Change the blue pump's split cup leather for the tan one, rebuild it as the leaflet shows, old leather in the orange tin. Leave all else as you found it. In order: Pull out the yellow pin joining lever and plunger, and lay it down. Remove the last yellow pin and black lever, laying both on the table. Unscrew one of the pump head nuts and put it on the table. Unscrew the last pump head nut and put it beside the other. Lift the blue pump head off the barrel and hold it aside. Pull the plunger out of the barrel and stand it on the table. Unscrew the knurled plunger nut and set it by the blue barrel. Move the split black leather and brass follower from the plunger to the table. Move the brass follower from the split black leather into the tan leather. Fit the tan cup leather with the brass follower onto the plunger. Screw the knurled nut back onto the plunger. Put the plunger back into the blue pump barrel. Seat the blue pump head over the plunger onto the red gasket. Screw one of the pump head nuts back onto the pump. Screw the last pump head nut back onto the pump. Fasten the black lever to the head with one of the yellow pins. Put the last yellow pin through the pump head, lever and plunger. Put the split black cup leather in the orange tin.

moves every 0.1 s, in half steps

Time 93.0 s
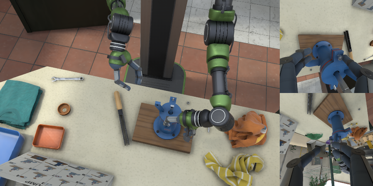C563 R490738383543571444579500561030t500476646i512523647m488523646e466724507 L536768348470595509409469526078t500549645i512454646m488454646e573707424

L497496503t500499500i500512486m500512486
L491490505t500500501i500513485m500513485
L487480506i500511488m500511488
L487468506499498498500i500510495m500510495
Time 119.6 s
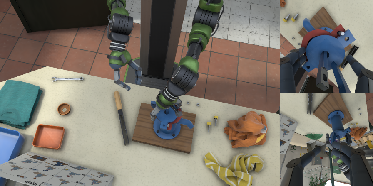C563 R490738383543571444579500561030t500476646i512523647m488523646e466724507 L524767366504600502415504447106t500562645i512439647m488439646e568721455

hold
hold
hold
L501498504t500493500i500507500m500508500
Lt500488500i500512500m500513500
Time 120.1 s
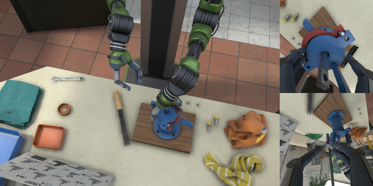C563 R490738383543571444579500562030t500476646i512523647m488523646e466724507 L524767366503600502415504447103t500561645i512440647m488441646e568722455

Lt500488500i500512500m500513500
Lt500488499i500501500m500501500
Lt500498501i500503501m500502501
Lt500491501i500510501m500508501
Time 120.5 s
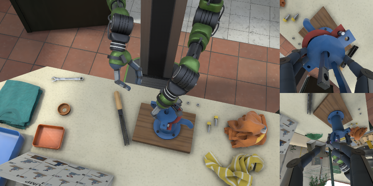C563 R490738383543571444579500561030t500476646i512523647m488523646e466724507 L524767366504600502415504447087t500550645i512444646m488448646e568722455

L501500502t500484500i500519501m500516501
Lt500482499i500519500m500516500
Lt500480498i500521499m500518499
hold
Lt500480498
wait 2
L501494502
L501488502
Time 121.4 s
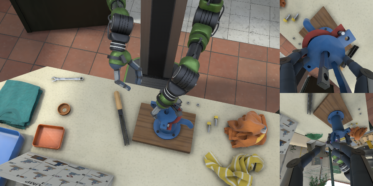C563 R490738383543571444579500562030t500476646i512523647m488523646e466724507 L525767367504600502415505448084t500549645i512446647m488451646e568721455

L501482502
L500478500
L501480502
hold
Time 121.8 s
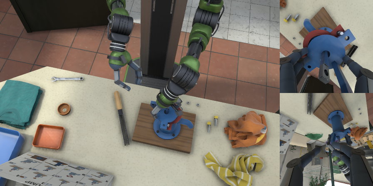C563 R490738383543571444579500561030t500476646i512523647m488523646e466725507 L524765366503600502415504447083t500550645i512447647m488452646e568722455

L501486502
hold
hold
hold
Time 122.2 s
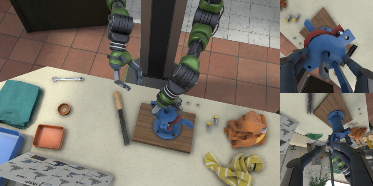C563 R490738383543571444579500561030t500476646i512523647m488523646e466724507 L524764366504600502415504448083t500550645i512447647m488452646e568721455

hold
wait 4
L501484504498500501500
L501474504496502501500
L504466505496504501500
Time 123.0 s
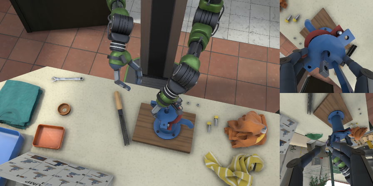C563 R490738383543571444579500562030t500476646i512523647m488523646e466724507 L524763366503600501415504448083t500550645i512447647m488452646e568721455

L506466505496508501500
L510470505498514501500m500514500
L514478504498520501500
L518494505500530500500t500508500i500499499m500495499
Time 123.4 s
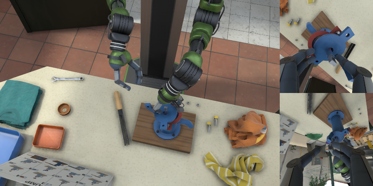C563 R490738383543571444579500562030t500476646i512523647m488523646e466724507 L526758367503600500412502453050t500531644i512464646m488465646e568721455

L521500502500540500500
L520502503500538500500
hold
L507498504500514500500
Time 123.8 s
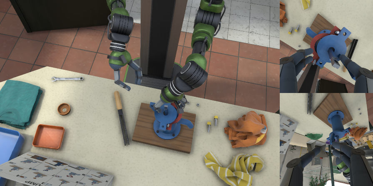C563 R490738383543571444579500562030t500476646i512523647m488523646e466724507 L528759367503600499404502471069t500543645i512458645m488457645e569721454

hold
hold
hold
hold
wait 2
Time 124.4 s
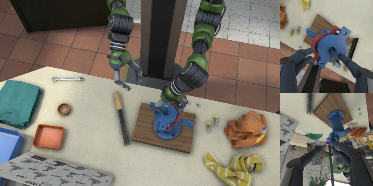C563 R490738383543571444579500562030t500476646i512523647m488523646e466724507 L529758367503600499404502473070t500544645i512457645m488457645e569721453

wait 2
R502500501500498500500 L501498502500498500500t500501500i500499501m500499501
R512502497499490498500 L498498501500490500500t500510501i500490501m500491501
R522506491497480497500 L495496497500482500500t500518501i500482501m500482501
R532510487497470497500 L493494496500474500500
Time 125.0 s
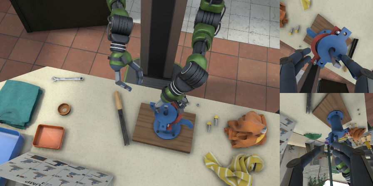C563 R491738382546570446576500565030t500476646i512523647m488523646e467725506 L528758367503600499405502469087t500553646i512449647m488449647e569721453

R537512485497466497500 L490494495498472501500
R541514482496464495500 L490494495498472501500
R543512481496462495500 L491496496498476501500
R543514483496462495500 L491498498499482498500
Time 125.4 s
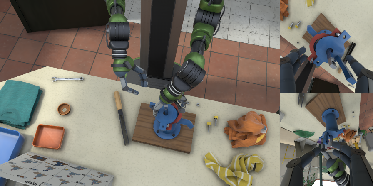C563 R498741380557568455563500578030t500476646i512523647m488523646e467725502 L527758366503600499410502456105t500562646i512440647m488439647e568721454

R541512482496462495500 L492502500501488496500
R541512482496462495500 L490504501500492494500
R541514482496462495500 L490506501500494494500
R537514483496470495500 L490506501498494494500
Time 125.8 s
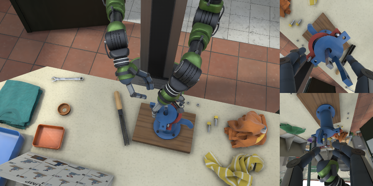C563 R505743377567566467545499589030t500476646i512523647m488523646e468725496 L526758365505600500413505451105t500562646i512439647m488439647e567721453

R532514487496478495500 L490506501498494492500
R524516491 L488506503
R521518492 L488506503500496492500
R515518494 L488506503500496494500
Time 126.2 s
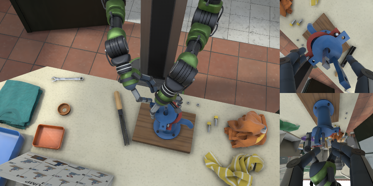C563 R509746375571564472536500593030t500476646i512523647m488523646e468725492 L524760365509600499415507448105t500562646i512439647m488439647e566721453

R509516495500498500500 L490504501500496494500
R501514498
R496510501 L496500501
R492510502 L499500502
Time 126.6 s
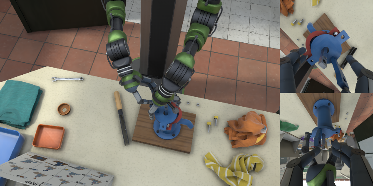C563 R510748374572564473536500593029t500476645i512523647m488523646e468725491 L523760365512599500416510447105t500562646i512439647m488439647e565720452

R490510503
R490510503
R492510502
R495508504
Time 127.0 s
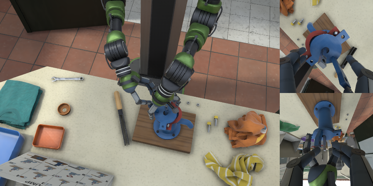C563 R508749374572564473536500593030t500476645i512523647m488523646e468725491 L522760365512599500416510447105t500562646i512439647m488439647e565721453

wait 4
Rt500499501
hold
hold
hold
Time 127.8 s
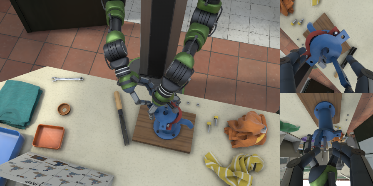C563 R507749374572564472536500593030t500476646i512523647m488523646e468725491 L522760365512599500416510447105t500562646i512439647m488439647e565721453

Rt500499500 L502508501499498498500
L502516501501498498500
L504524501501498496500
L504526501
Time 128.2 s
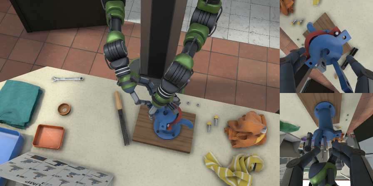C563 R507749374572564472536500593030t500476645i512523647m488523646e468725491 L523763365513599500417511446105t500562646i512439647m488439647e565721453

L504524501
L504522501
L502520501
L503518503
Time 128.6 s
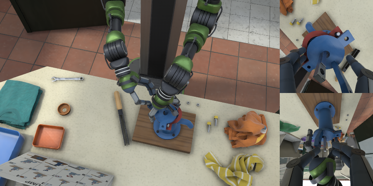C563 R507749374572564472536500593030t500476645i512523647m488523646e468725491 L523767365514599500417512446105t500562646i512439647m488439647e565721453

L503512503
L502506501
hold
Lt500496500i500504500m500504500
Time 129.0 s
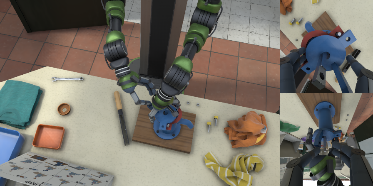C563 R507749374572564472536500593030t500476645i512523647m488523646e468725491 L523768365514599500417512446105t500562646i512440647m488439647e565721453

Lt500488500i500512500m500512500
Li500512500m500512500
Lt500489500i500512500m500512500
Lt500499500i500502500m500501500
Lt500491501i500509501m500505501
Lt500482500i500516501m500511501
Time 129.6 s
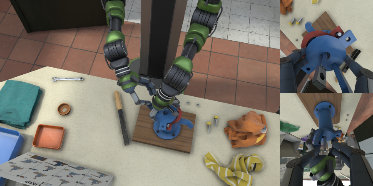C563 R507749374572564472536500593030t500476645i512523647m488523646e468725491 L524768365514599500417512446086t500551646i512446646m488450647e565721453

Lt500477498i500520500m500516500
Lt500479498i500521500
Lt500477497i500524499m500518499
L501500502500500500500
Lt500478498
hold
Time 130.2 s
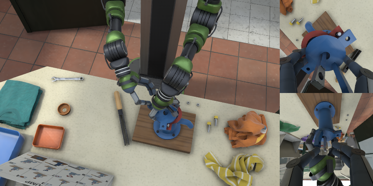C563 R507749374572564472536500593030t500475646i512523647m488523646e468725491 L523768365515599501417513446083t500549645i512446647m488451647e565721453

Rt500500501
hold
hold
Rt500501500
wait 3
R490494509
R477484513
R464474521500506500500t500500499
R457468525500516500500 L501498502
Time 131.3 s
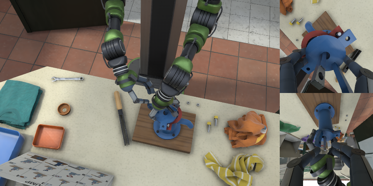C563 R505747375572564472536500593029t500476646i512523647m488523646e468725493 L523768365515599501417513446083t500549645i512446647m488451647e565721453

R454470534499528498500 L501492502499500504500
R453470539497540497500 L501486502500500506500
R452470543497546497500 L503480503499500511500
R452470543497548497500 L503474503499502511500
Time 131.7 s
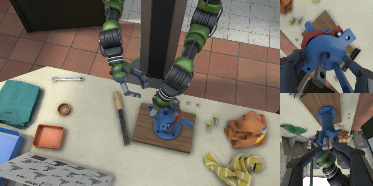C563 R497743380566563460552500585030t500476645i512523647m488523646e468725503 L523767365512599501416511446083t500549645i512447647m488452647e566721453

R456472542497546497500 L503470503499502513500
R462476536498540499500 L503470503499502513500
R474484524498528499500 L503466503499502513500
L506468505499502513500
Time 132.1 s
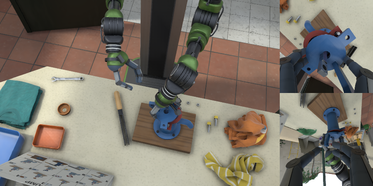C563 R491739385556562445570500571030t500476645i512523647m488523646e467724513 L524763366505600501415505447082t500549645i512447647m488452647e567721454

L511470503499502511500
L516476504498502509500
L518482505
R501498504 L521488507
